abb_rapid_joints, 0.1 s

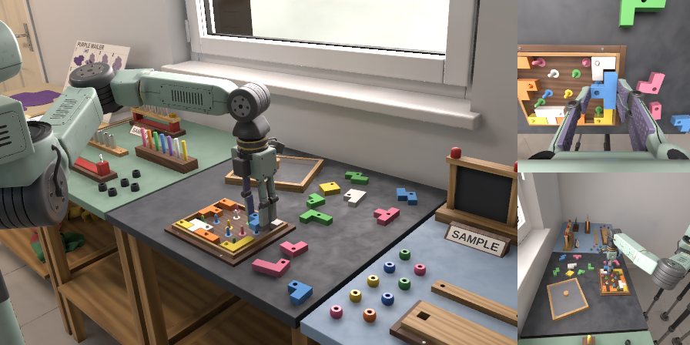R joints -44 103 88 116 77 86 -71, 647 -111 64, 0 0 -100, 0 -100 0, 42. Torso joints 604. Base. Camera -33 -834 590, 63 66 -40, 70 -71 -8
MoveAbsJ [-44.4,103.4,88.0,116.1,77.0,85.8,-71.5], vmax, fine, tool0;
g_MoveTo 42.2;
Set_torso [604.3];
Set_base [0.0,0.0,0.0];

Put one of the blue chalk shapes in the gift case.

MoveAbsJ [-44.4,103.0,88.7,116.3,77.7,85.3,-71.5], vmax, fine, tool0;
g_MoveTo 36.5;
Set_base [-0.1,0.2,0.0];
